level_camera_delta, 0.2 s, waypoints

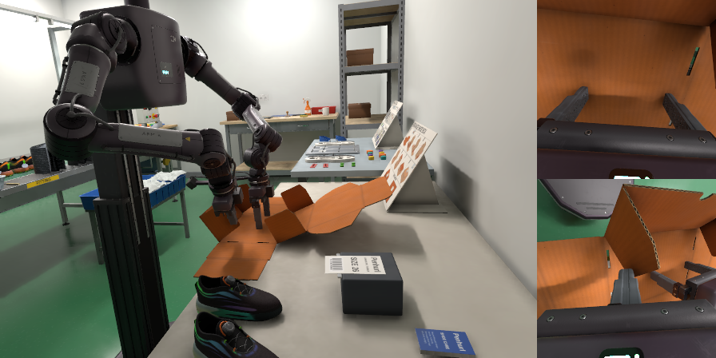R -127 353 982, 9 89 44, 12 -45 88, 0. L -46 409 1129, 4 100 -1, 21 0 98, 110. Base. Camera 1224, -2 23 97, 100 7 0

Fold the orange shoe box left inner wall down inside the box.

R524482469493484493540 L501512499499500499501 B500500501
